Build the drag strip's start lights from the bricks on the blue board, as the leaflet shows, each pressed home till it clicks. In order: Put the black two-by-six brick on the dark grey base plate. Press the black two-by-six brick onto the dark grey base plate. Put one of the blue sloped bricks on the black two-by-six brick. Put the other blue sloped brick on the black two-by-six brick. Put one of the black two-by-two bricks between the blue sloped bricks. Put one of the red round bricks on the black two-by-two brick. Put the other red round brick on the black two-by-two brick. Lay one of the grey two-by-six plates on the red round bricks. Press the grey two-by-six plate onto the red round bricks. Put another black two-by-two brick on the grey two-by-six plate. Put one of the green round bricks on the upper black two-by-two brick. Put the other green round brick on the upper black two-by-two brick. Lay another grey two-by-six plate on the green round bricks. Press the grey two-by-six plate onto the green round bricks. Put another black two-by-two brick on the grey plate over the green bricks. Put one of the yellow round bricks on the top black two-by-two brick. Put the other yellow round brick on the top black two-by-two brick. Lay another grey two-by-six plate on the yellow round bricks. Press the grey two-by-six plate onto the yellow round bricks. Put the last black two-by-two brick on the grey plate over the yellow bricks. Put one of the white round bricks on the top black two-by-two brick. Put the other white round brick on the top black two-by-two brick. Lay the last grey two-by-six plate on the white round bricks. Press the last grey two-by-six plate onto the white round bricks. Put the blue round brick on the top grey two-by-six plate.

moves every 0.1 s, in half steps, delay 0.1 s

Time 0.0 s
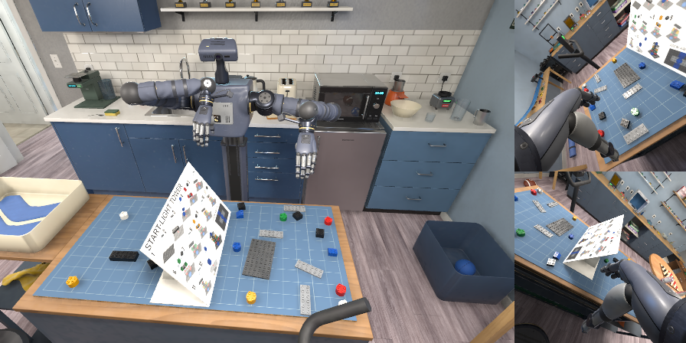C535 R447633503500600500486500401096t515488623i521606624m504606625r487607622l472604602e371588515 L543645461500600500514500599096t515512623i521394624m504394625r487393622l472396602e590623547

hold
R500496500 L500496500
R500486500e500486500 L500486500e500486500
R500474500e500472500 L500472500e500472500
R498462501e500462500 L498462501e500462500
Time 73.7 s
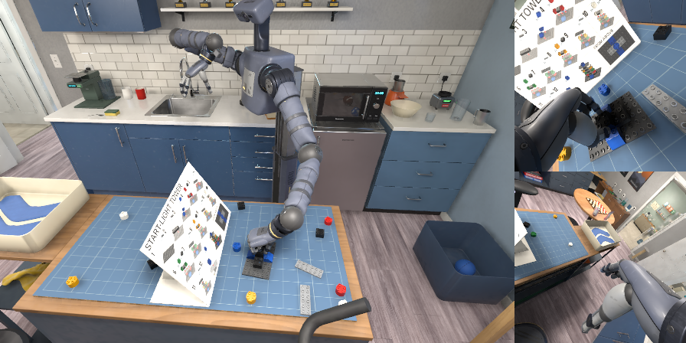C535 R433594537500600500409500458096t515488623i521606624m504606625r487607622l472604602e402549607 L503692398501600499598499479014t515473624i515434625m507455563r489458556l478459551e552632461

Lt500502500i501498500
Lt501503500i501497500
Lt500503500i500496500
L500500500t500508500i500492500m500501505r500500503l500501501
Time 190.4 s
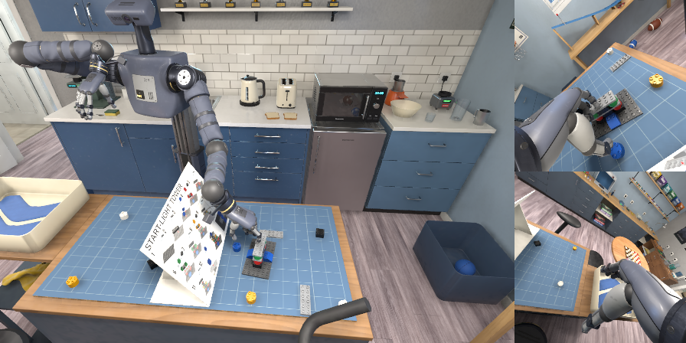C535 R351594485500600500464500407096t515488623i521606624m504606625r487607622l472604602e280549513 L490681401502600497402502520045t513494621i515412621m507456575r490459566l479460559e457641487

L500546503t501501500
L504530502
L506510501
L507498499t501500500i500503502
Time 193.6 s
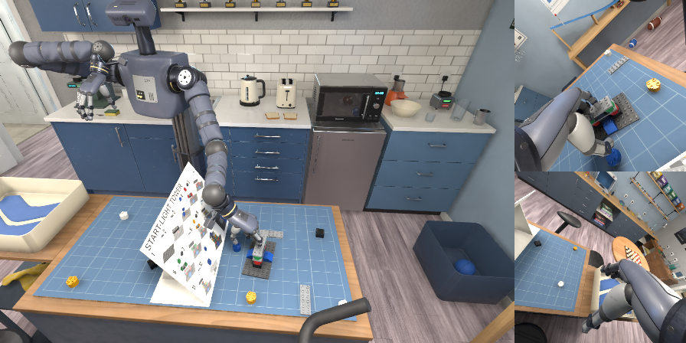C535 R352594483500600500464500407096t515488623i521606624m504606625r487607622l472604602e280549513 L492681396501600499402501520044t515494621i515414624m507456575r490459566l479460559e458638483

Li500498498
Lt500501500
L502500499
hold
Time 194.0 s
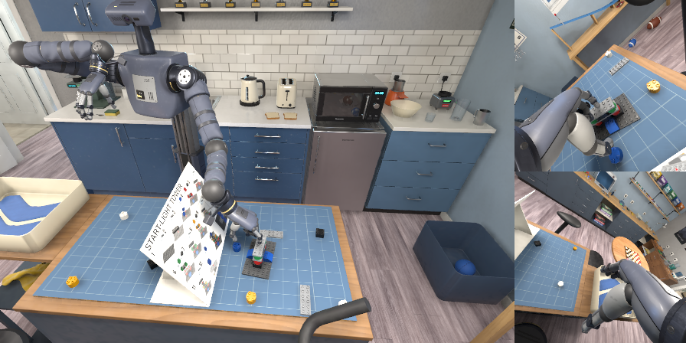C535 R352594484500600500464500407096t515488623i521606624m504606625r487607622l472604602e280549513 L491678396500600500402500520045t514494621i515412622m507456575r490459566l479460559e458637482

hold
hold
hold
Lt499500500i500499500
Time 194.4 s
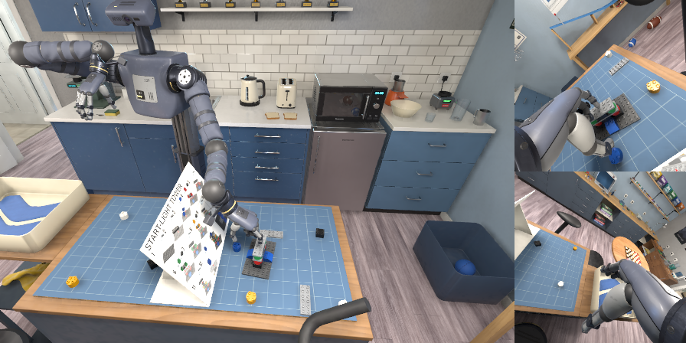C535 R352594483500600500464500407096t515488623i521606624m504606625r487607622l472604602e280549513 L491678396500600500402500520046t515495621i515412622m507456575r490459566l479460559e458637482

Lt501504501i500495502
Lt501509503i500491503
Lt501514502i500487502
Lt501512501i500489500
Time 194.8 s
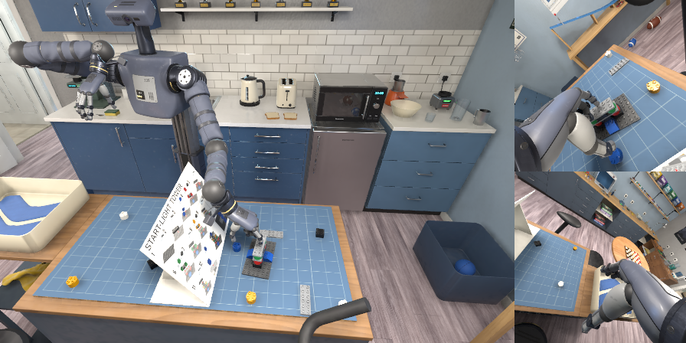C535 R352594483500600500464500407096t515488623i521606624m504606625r487607622l472604602e280549513 L491678396500600500402500520056t515501624i515404625m507456575r490459566l479460559e458637482

Lt499508499i500493499
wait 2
Lt500501500
L498490501t500492501i500508501
L498474501t500489501i500512501
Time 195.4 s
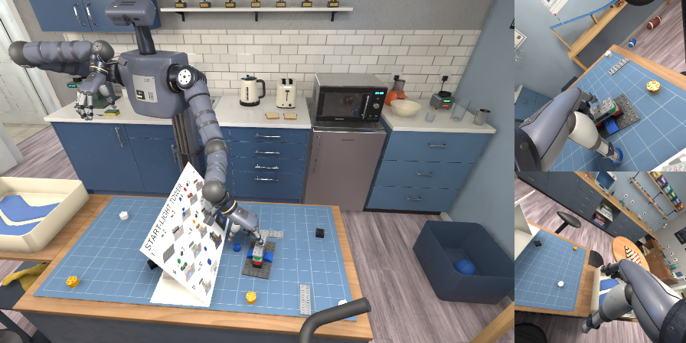C535 R352594483500600500464500407096t515488623i521606624m504606625r487607622l472604602e280549513 L491678396500600500402500520071t515512623i515396624m507456575r490459566l479460559e458637482

L500452500t500486501i500512500
L500430500500502497500t500490501i500506499
L497412497497510493500i500508499
L495402491493524488500t500496498i500512500
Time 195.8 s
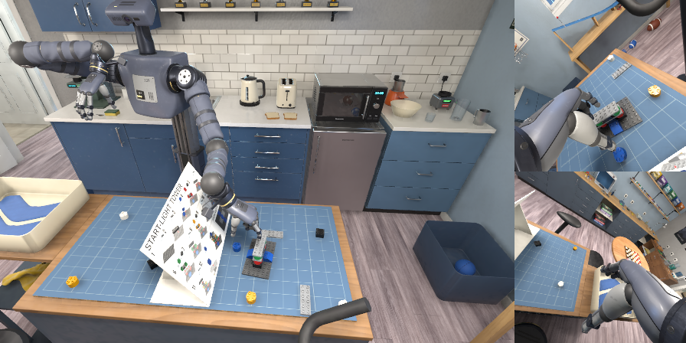C535 R352594483500600500464500407096t515488623i521606624m504606625r487607622l472604602e280549513 L491668396500600499402501521049t515497626i515410625m507456575r490459566l479460559e459636481

L492402486485544481500t500492499i500511500
L489406480476566476500t500490500i500505500
L488412476466580474500t500497500i500504500e568510568
L490412475460584476500t501485499i502517497m500500498r500500498l500500499e576502575
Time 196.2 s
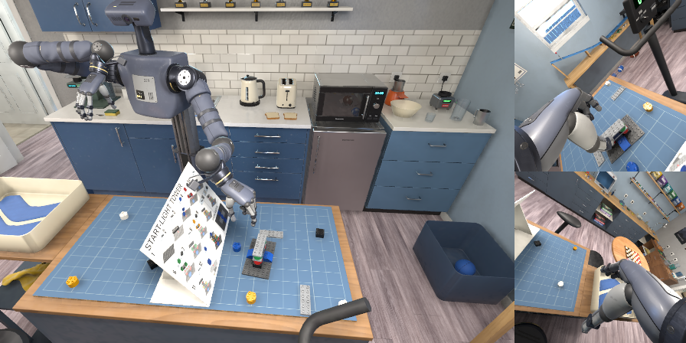C535 R352594483500600500464500407096t515488623i521606624m504606625r487607622l472604602e280549513 L490647393512598486415517549036t515490624i515421625m507456575r490459566l479460559e466636486

L491422479462578485500t500497500i500501500m499500500r500501500l500501501
L495438484470562491500t500501500i500497500
L496460488478540495500t500503500i499491501m500500501r500500501l500500501
L498484494
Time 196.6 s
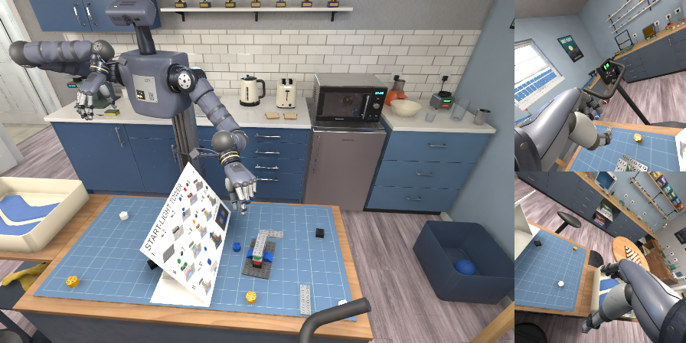C535 R352594484500600500464500407096t515488623i521606624m504606625r487607622l472604602e280549513 L488630387508589455455543578027t515484624i516426625m506456574r490460566l479461560e480635499

hold
hold
hold
hold
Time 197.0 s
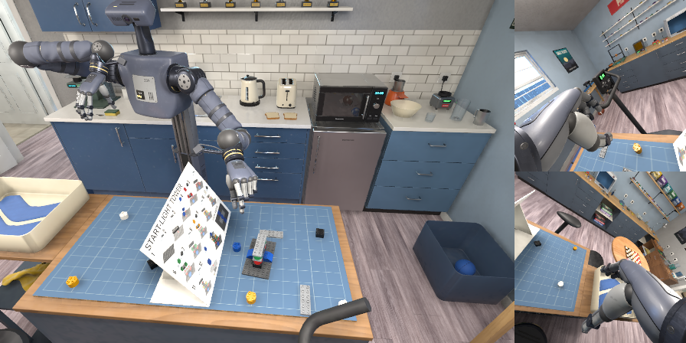C535 R352594483500600500464500407096t515488623i521606624m504606625r487607622l472604602e280549513 L487628386505587451461547579030t515484624i515423625m506456574r490460566l479461560e482634501

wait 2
L501500502
hold
L500500500
hold
B499500501
